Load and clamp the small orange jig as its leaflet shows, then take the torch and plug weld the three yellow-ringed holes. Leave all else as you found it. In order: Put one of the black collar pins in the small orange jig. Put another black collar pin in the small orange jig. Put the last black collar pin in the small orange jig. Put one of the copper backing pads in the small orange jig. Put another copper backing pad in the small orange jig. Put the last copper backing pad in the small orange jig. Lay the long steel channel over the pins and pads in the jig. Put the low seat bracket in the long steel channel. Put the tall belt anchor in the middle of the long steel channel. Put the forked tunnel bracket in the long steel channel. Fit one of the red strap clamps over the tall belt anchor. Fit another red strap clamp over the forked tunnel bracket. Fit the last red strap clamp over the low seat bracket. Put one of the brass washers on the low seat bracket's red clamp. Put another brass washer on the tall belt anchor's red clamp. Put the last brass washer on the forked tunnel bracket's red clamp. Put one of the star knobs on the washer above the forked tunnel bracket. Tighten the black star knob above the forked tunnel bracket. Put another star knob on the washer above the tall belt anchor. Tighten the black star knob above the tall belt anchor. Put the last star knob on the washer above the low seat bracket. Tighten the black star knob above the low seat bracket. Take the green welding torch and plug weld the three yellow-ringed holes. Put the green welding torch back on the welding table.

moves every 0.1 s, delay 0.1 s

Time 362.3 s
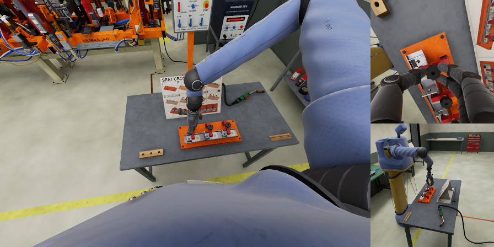C558 R511682355500600500527500596024t500476676i515522678m485523678e597536379 E492558

R499502498
hold
hold
hold
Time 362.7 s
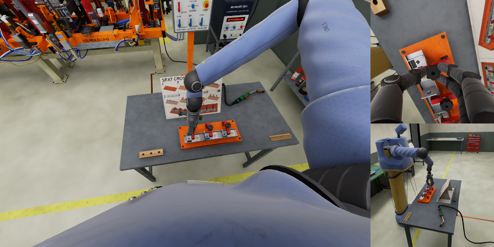C558 R511684355500600500527500596024t500476676i515522678m485523678e597537380 E492558

R499501499500502500500
R499502499500505500500
R499502499500511500500
R499500499500518500500
R499500499500531500500e507507498
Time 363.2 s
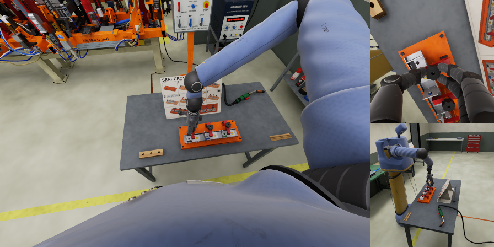C558 R511684355500600500534500594024t500476677i515522678m485523678e597538380 E492558

R498500499500542500500
R498500499500548500500
R498500499500550500500e509511498
R498500499500549500500
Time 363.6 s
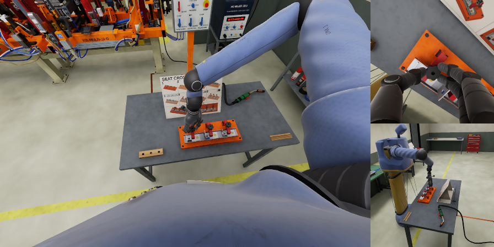C558 R511683356500600500578500563024t500476676i515522678m485523678e599540379 E492558

R498500499500549500500e508510498
R498500499500550500500
R499500499500550500500
R499500499500550500500e508510498
